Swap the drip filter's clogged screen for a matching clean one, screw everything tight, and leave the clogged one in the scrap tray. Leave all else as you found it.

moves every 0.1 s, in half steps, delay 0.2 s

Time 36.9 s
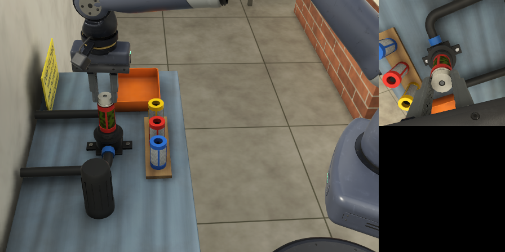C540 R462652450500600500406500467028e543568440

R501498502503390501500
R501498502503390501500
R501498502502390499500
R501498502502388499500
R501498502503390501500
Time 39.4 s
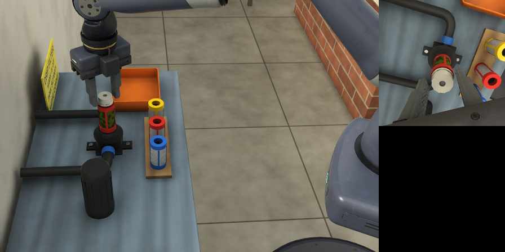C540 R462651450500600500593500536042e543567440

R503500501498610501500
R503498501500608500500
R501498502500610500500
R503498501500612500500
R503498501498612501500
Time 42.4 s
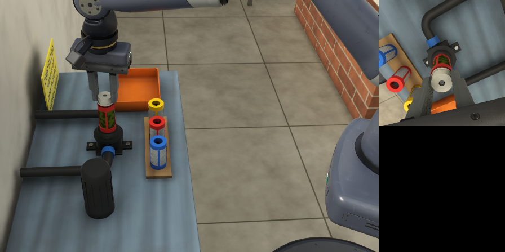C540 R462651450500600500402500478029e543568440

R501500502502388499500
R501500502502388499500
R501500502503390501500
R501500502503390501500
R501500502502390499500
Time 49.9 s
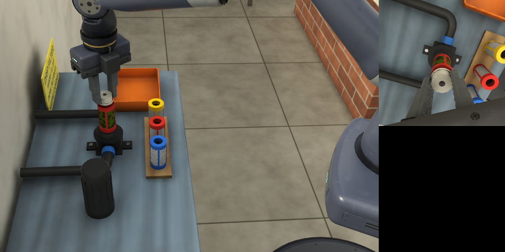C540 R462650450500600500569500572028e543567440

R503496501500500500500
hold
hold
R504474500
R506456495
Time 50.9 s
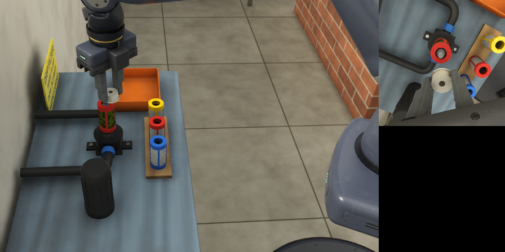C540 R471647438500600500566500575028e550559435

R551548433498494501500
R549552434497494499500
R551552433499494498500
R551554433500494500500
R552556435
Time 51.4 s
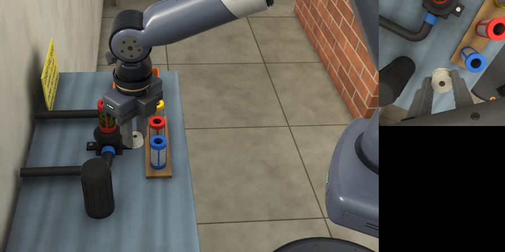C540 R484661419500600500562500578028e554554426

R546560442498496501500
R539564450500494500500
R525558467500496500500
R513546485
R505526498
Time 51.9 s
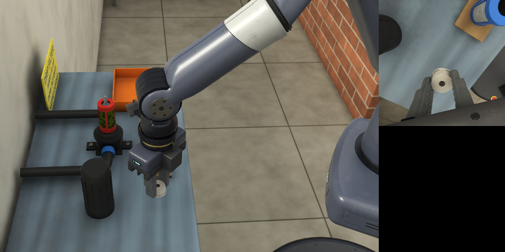C540 R494677405500600500559500580028e553557418

hold
hold
R501498502500498500500
hold
R503498501
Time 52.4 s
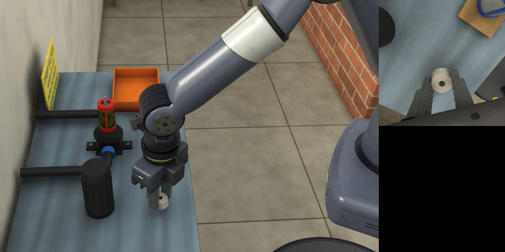C540 R494679405500600500559500581028e551559417

R503500501
R501510502
R501522502
R501522502
R501516502
R503508501
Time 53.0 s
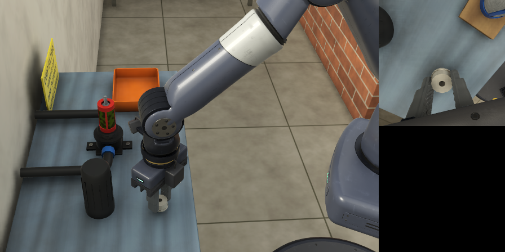C540 R494683405500600500559500581028e549561417

R503502501
hold
hold
R503502501500500500512
hold
R503500501
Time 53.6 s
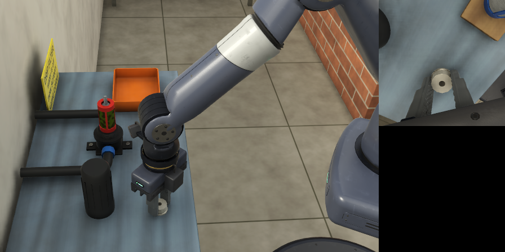C540 R494684405500600500559500581036e549561417

hold
R502480504498500501516
R500450504
R490426518500510500500
R475418537500526500500
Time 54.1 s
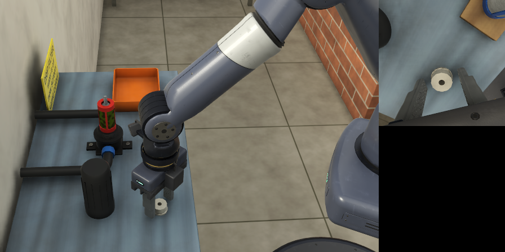C540 R493678406500600500559500580056e551559418

R464418556500536500500
R457424565500538500500
R452428570500540500500
R450430573500540500500
R450438575500538500500
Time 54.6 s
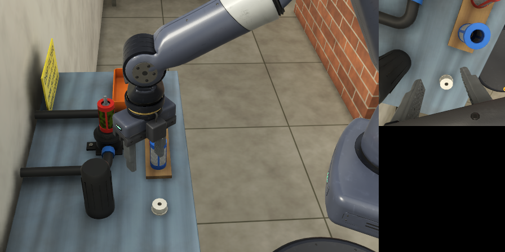C540 R483658420500600500581500558056e555554426

R448446578500540500500
R445458582500540500500
R442474585500538500500
R449496576500536500500
R465516553501530502500
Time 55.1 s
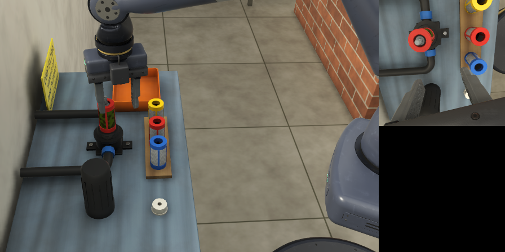C540 R466646444500600499598500521056e548561436

R479518531501520502500
R494508511
hold
R503498501
hold
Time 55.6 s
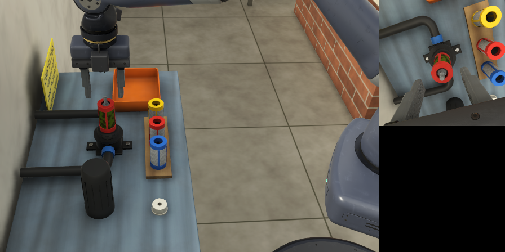C540 R462649450500600500600500509056e543567440

R501514502
R502542499
R502556499
R502548499
R503528501500500500476
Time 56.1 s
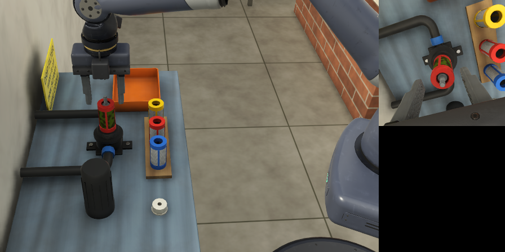C540 R462656450500600500600500509056e541569440

R503512501
hold
hold
hold
hold
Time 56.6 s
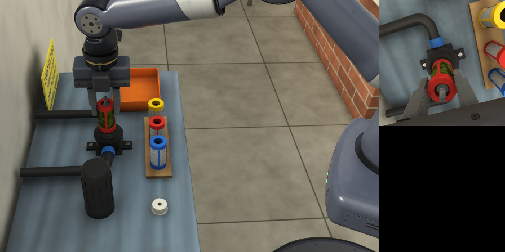C540 R462661450500600500600500509035e540571440

hold
R503468501
R503436501
R503412501
R503408501
R504416500
R506432508
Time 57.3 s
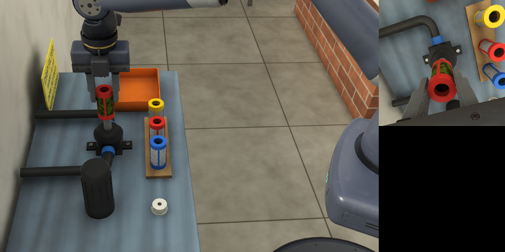C540 R462644450500600500600500510035e544566440

R511462539
R518490573
R520518589
R521534596
R523546595
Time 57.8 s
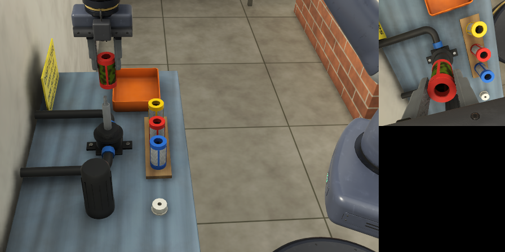C540 R465636463500600499600500510035e547564446

R522548593
R521550591
R520550589
R519554586
R517558578
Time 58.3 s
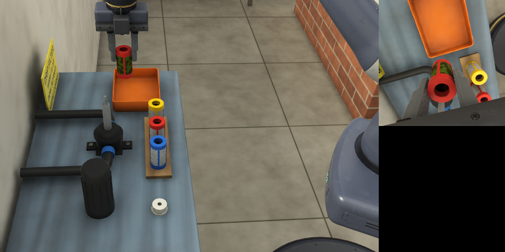C540 R470649486500600499600500510035e546569459

R512554552
R507544525
R504526509503500501500
R503508501
hold
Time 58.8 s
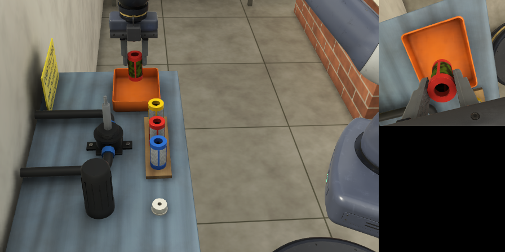C540 R473663501500600499600500509035e545576466

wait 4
R502498499
hold
hold
R500528500
R500554500
R501552502
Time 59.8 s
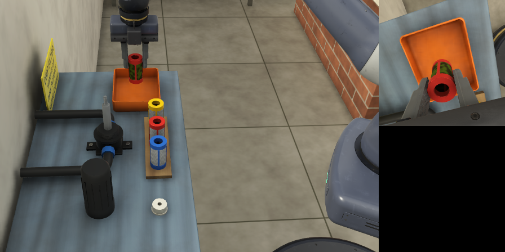C540 R473666501500600500600500510035e544577466

R503534501
R502514499
R502504499
hold
hold
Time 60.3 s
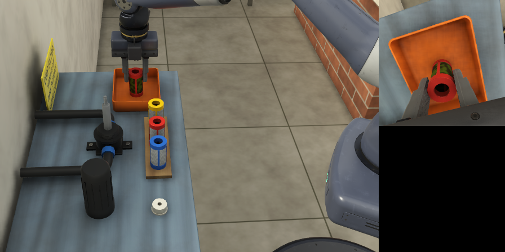C540 R473674501500600500600500510035e542580467

R503500501500500500511
hold
R502498499
hold
R500482500
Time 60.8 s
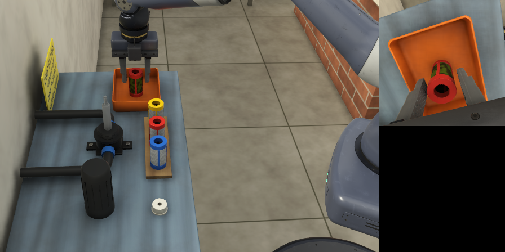C540 R473674501500600500600500510046e542580467

R501456502
R505436491500500500509
R513428475
R521442449
R527468424
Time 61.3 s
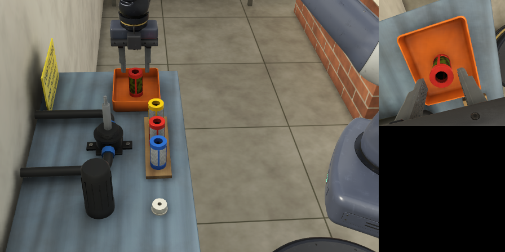C540 R473663498500600500600500510056e545574464

R532490409
R534494404
R534494404
R534494406
R534494406
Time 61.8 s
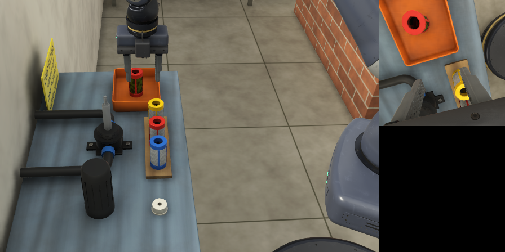C540 R482658472500600501600500510055e553559451

R534496406
R530504421
R520516447
R511518471
R506510489
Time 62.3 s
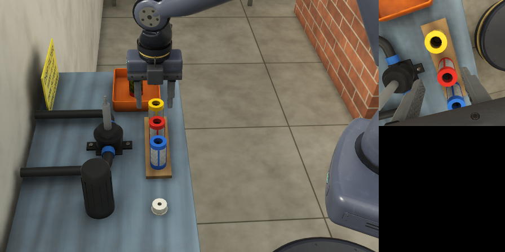C540 R489659452500600501600500509055e558552441

hold
hold
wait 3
R502498504
hold
hold
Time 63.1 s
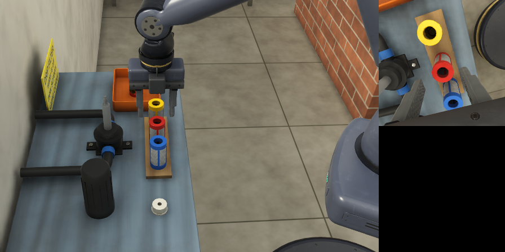C540 R489661451500600500600500510055e557552440

hold
R503530501
R504558500
R504556500
R502538499498500501476
R502520499
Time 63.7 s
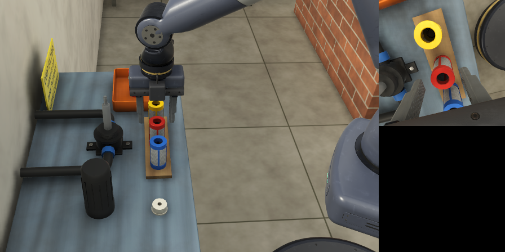C540 R489669451500600500600500509055e553556441

hold
hold
R503498501
hold
hold
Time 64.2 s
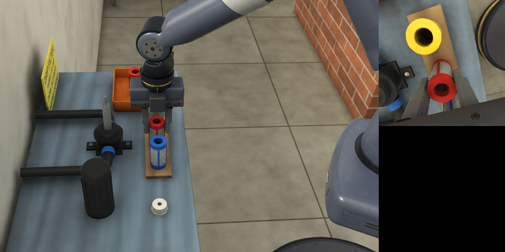C540 R489673451500600499600500509035e552557441

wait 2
R503474501
R501450502
R494432501
R482426499
R469416499
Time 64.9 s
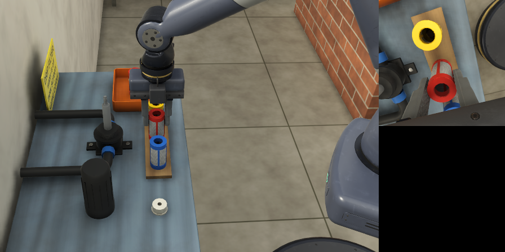C540 R488662451500600500600500509035e556553441

R458410499
R451408498
R446412498
R433428497
R422450498
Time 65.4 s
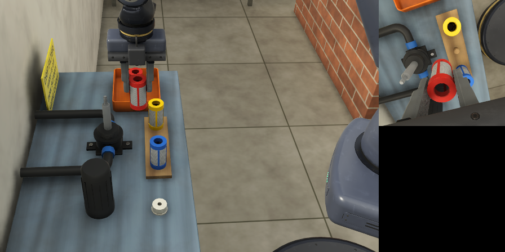C540 R476640451500600500600500510035e556553440

R437486497
R460514498
R482516499501500502500
hold
hold
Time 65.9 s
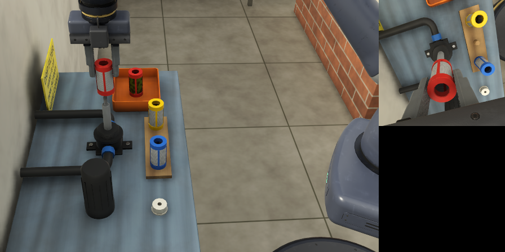C540 R462636450500600500600500510035e545564440

R503498501
R501500502
R501514502
R503528501
R503534501
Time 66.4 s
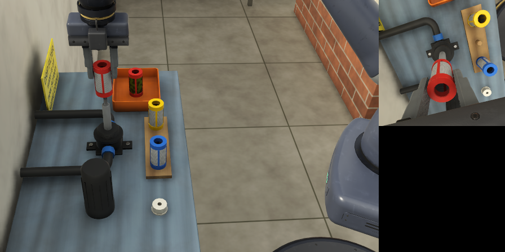C540 R462639450500600500600500510035e545565440

R503534501
R503544501
R503554501
R502560499
R503560501
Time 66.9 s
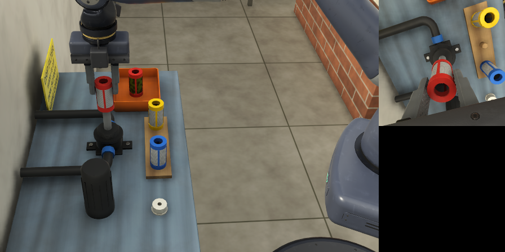C540 R462651450500600500600500510036e543567440

R503548501
R503528501
R503510501
hold
hold
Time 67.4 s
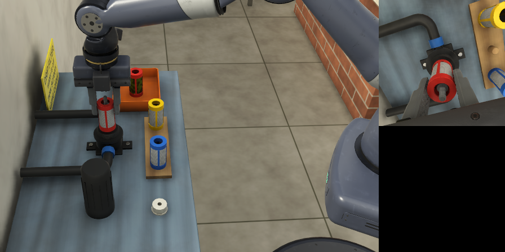C540 R462661450500600500600500510035e540571440

R501498502500500500520
R501494502
R503472501
R504442498500498500500
R507420492500488500500
R516416482500478500500
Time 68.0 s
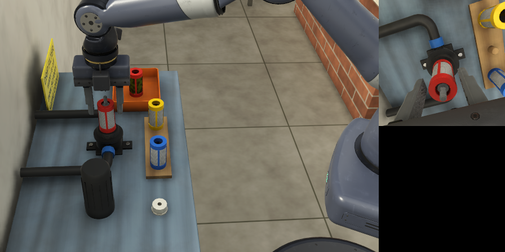C540 R462657450500600500600500510055e542569440

R535442456500472500500
R552474431500470500497
R561496420500470500500
R562506419500470500500
R561514422500472500500
